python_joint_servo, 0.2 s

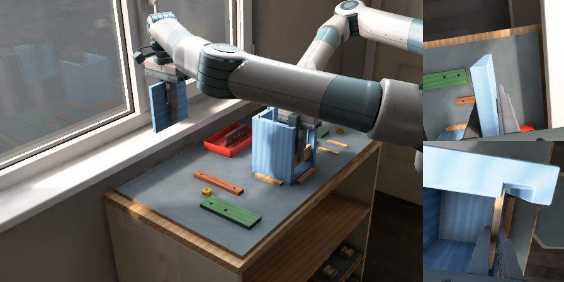R joints 96 25 -112 117 -95 69 8, 499 -76 90, 0 1 -100, -99 10 0, 11. L joints 101 21 -96 56 -80 94 -62, 776 204 281, 0 0 -100, 99 -11 0, 11. Torso joints 699. Base. Camera -33 1121 816, 52 -72 -45, -82 -57 -4
right.servo_j([1.681, 0.439, -1.963, 2.048, -1.652, 1.212, 0.135])
right.gripper.move(0.011)
left.servo_j([1.764, 0.372, -1.677, 0.971, -1.403, 1.639, -1.081])
left.gripper.move(0.011)
torso.move(0.699)
base.move(0.000, 0.000, 0.000)

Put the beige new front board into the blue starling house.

right.servo_j([1.645, 0.432, -1.987, 2.032, -1.697, 1.190, 0.142])
right.gripper.move(0.000)
left.gripper.move(0.000)
